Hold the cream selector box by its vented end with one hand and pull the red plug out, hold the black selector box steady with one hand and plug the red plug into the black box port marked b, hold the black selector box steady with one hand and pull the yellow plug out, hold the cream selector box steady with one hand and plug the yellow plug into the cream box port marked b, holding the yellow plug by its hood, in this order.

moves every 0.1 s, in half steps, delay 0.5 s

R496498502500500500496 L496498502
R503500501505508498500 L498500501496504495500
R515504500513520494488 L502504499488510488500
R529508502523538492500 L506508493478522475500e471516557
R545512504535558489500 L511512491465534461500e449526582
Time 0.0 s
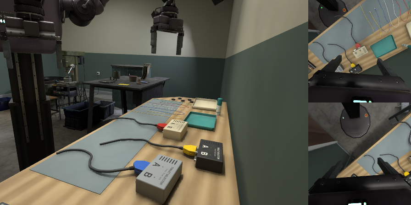C514 R412511385500600500585500552110e353402354 L511495432500600500585500552110e465404489

R555514502543570488491 L512512488458542451500e436538596
R557514501547572492500 L511514484457546443500e432546587
R559514500551574497492 L512516484462550438500e437544570
R560512497553574501500 L514518487471554434500e455542551
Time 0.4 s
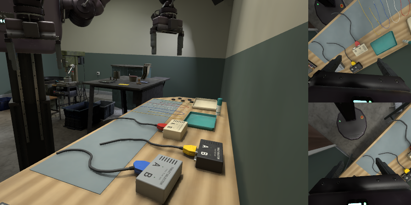C514 R415512385503600507591495542098e352404352 L512496431506600493588498547110e463406493

R560510497554572502491 L515520489482552429497e480540533
R560510497553570507500 L516524491491550425500e507540521
R559510496557568510492 L515528495503548422495e530538509
R559508496558566512500 L513532499511544421500
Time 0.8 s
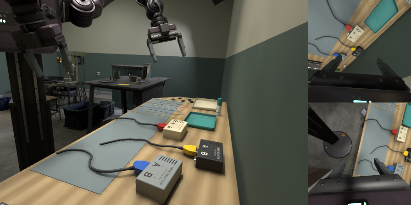C514 R427515385520592533598484486082e348420337 L515500428534584458594472520110e450413512

R557508495561564514492 L510534498521542423500
R556508493564562515500 L510536498530540425500
R558508492564560515491 L509540496538540428500
R558508492565558517500 L509542496544540432500
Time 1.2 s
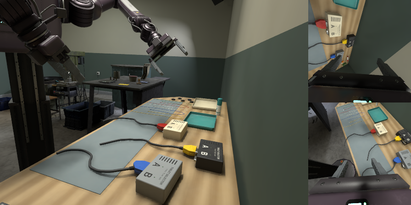C514 R441518384541575552575506434065e343440328 L519505425549554432568427492110e444422520

R555508491567556518492 L510546498550540436497
R555508491568554516500 L508546499555542441500
R547506492558544513497 L506548499558546448496
R532504494543530509500 L506548499561548455500e522500481
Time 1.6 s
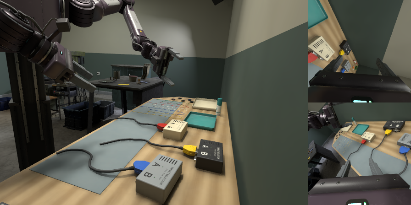C514 R455520382560554558533549420049e340461326 L522514424552538423511408462105e455429518

R519500498526518504500 L507548501562552462500
L505548502562556466500
R498498501500502500500 L504548505560560473500
R496498500 L502548505559564480497
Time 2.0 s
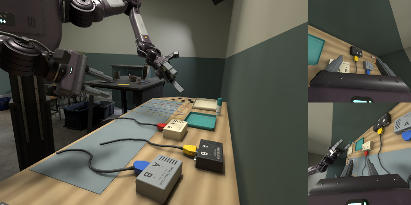C514 R468523380578535552495586449036e339481330 L525524424546545423455437436101e464431512

L502546505555568486500
L502546505551572491500
L503544507547572497500
L501538508538568503500
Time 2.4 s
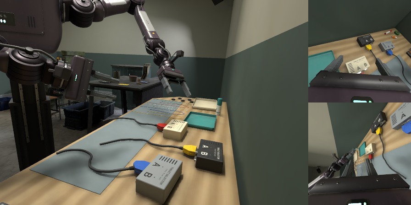C514 R472523379582530548487593465036e340489334 L527536424532568434417485446101e469431507

L499530507530558504500
L497522508522544505500
L494512507515528504500
L493504503507514501500
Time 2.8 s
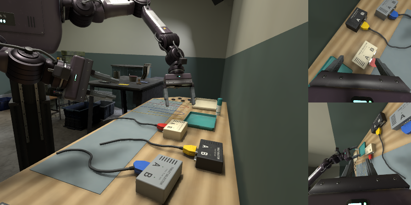C514 R472523379583530548487593465036e340489334 L528547424509589455400508495098e478436500

hold
hold
L496496502500498500500
hold
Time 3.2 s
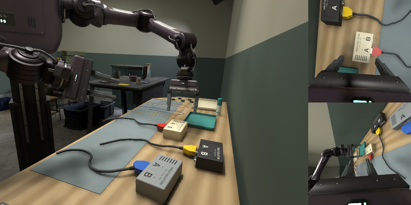C514 R472523379582530548487593465036e340489334 L529553425491596474406501535098e485455493

hold
hold
R496496502 L495496502
R495496502 L493496503
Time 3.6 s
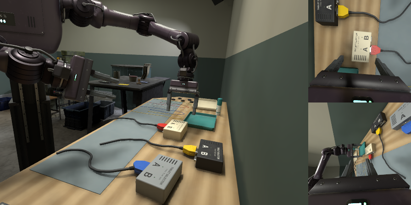C514 R472523379582530548487593465036e340489334 L529554426490597476408500539098e486460492

hold
hold
hold
L498510510500500500497
L498524516500502500494
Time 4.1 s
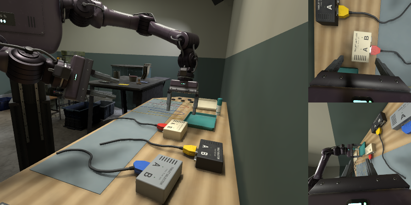C514 R472523379582530548487593465036e340489334 L529553426490597476408500538098e486459492

L498542516
L497556512499500498491
L495556504
L493544494
L492530492500500500500
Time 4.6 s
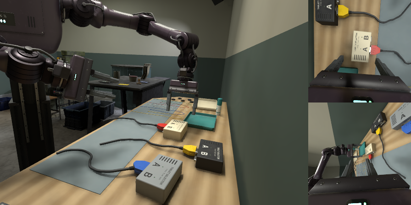C514 R471523379582530548487593465036e340489334 L529554426490597476408500538098e486459492

L494518496
L495506498
L496500502
hold
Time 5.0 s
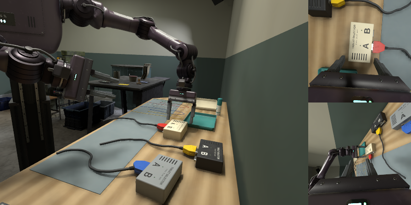C514 R472523379582530548487593465036e340489334 L529566429490597476408500539089e486465491

L496498502500500500460
L496498502500500500460
L496496502500500500460
hold
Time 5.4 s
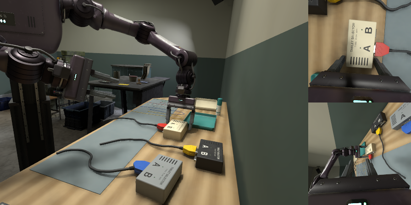C514 R472523379582530548487593465036e339489334 L528571427490597476408500539089e486469489

L496496502499500498460
L496498502500500500460
L496498502500500500490
L496498502500500500490
L496498502500500500490
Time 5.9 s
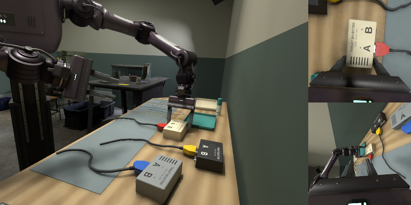C514 R472523379582530548487593465036e340489334 L528571427490597476408500539073e486470489

hold
hold
hold
hold
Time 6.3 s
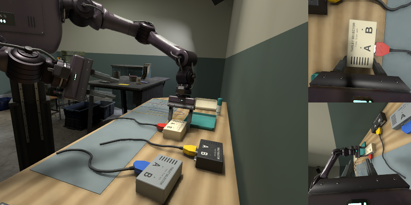C514 R471523379582530548487593465036e340489334 L528571427490597476408500539069e486469489

L496482502
L496460500
L494426496497500499500
L488400488496498502500
L470400463489494505500
L451414434478490510500
L438440414473486514500
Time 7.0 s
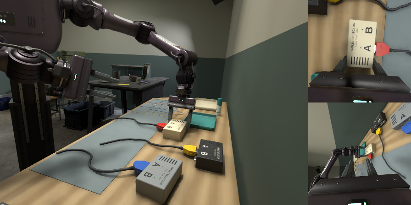C514 R472523379582530548487593465036e340489334 L528570427490597476408500539069e486469489

L431460399470486516500
L431472399469486514500
L438474409471486513500
L455478433478490510500
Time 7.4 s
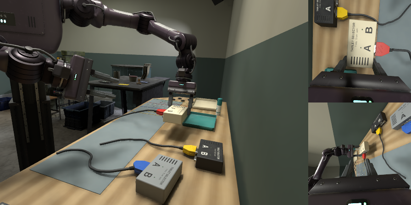C514 R472523379582530548487593465036e339489334 L526552423489596472407500537069e485455493

L471486458485494506500
L485492481
L494494496
L496494500498500501500
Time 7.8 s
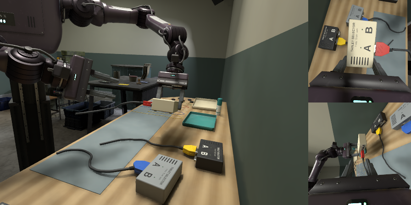C514 R472523379582530548487593465036e340489334 L512542402484586452404497527069e484450494

L496496502
hold
hold
R512516508
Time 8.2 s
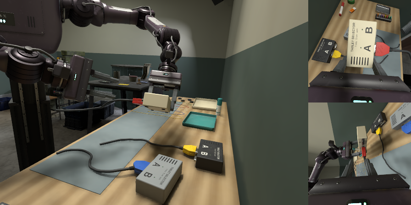C514 R471523379582530548487593465036e340489334 L505540392483580442403495522069e485452494

R528534514
R535536519 L498498501498500501500
R536528521
R542522525 L496496502
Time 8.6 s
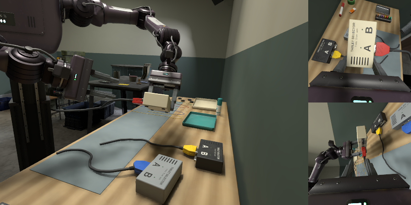C514 R472523379582530548487593465036e340489334 L505540391482579442403495522069e485451494

R545518528500502500497
R538512527
R527508521
R511504510500500500500
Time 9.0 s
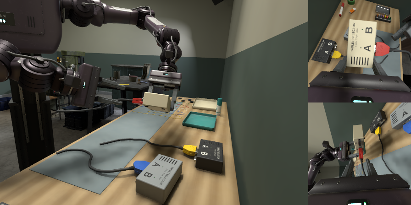C514 R477529382582530548487593465036e346491337 L505540391482579442403495522069e485452494

hold
hold
R496498500500500500467
hold
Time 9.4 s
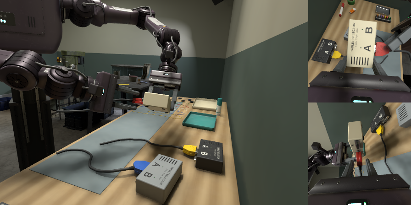C514 R487533387583530548487593465035e356494343 L505540391482579442403495522069e485451494

hold
hold
hold
hold
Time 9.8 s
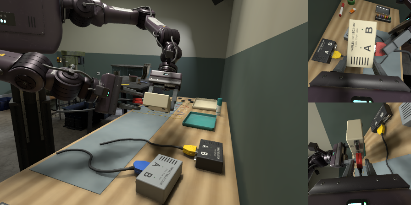C514 R489534389583530548487593465033e358494345 L505540391482579442403495522069e485451494

hold
R494496501 L500496500
R490496502 L504496500
R485496505 L509498500
R478498505 L513498501
R471496509
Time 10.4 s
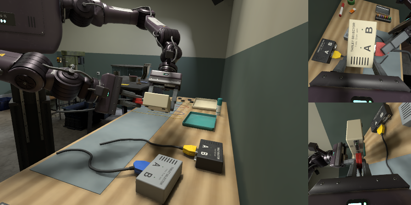C514 R489534389582530548486593465015e358494345 L505540391482579442403494522069e485451494

R463496510 L516496502
R454494510e470498481 L502496504
R456494509 L483496505
R470494507 L485496505
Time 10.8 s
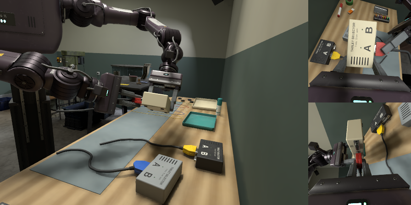C514 R488534389583530547486593465015e357494344 L504540391479579442403493525069e485453494

hold
hold
hold
hold
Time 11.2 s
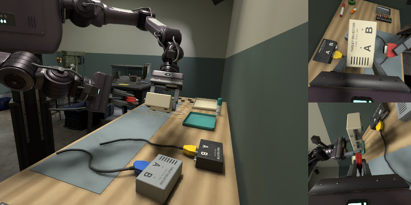C514 R481534390583530548486593465015e352494341 L506540391482579441403494522069e485453494

hold
hold
R496498500 L496494500
hold
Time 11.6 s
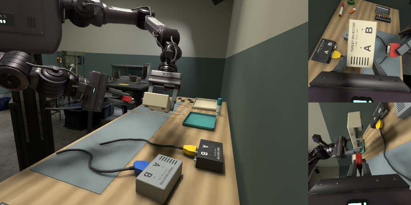C514 R479534391582530548486593465015e349495340 L505540391482579442403494522069e485452494

hold
hold
hold
L505500517503502497500
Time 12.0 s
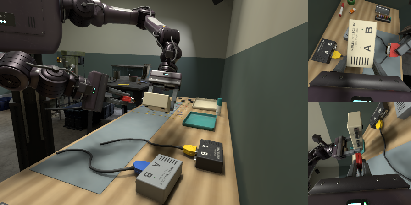C514 R479533391582530548487593465015e349494340 L505540391482579442403494522069e485452494

L521506537508506494500
L539514564516510491500
R496496502 L556520587523512488500
R496490500 L564522599529514487500
R494482496 L563526603529516487500
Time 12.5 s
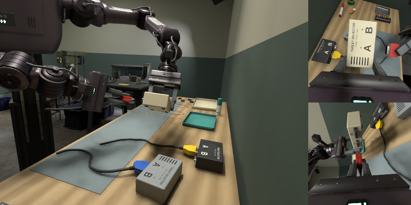C514 R479534391582530548486593465015e349495340 L505539392482579442403495522069e485452494

R491468495 L556542591525514487500
R490454493 L544558575521512488500
R490448493 L525574546515506494500
R489448494 L507580521505502498500e507566477
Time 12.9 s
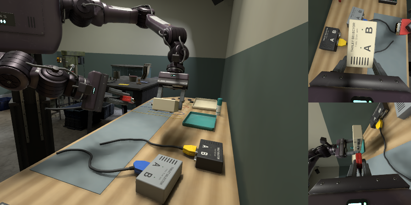C514 R479533391582530548486593465015e349494340 L516544407485588455404498530069e484450494

R489448494 L498572505
R488450492 L496554500
R491462495 L494532501
R495476498 L496514502500500500518
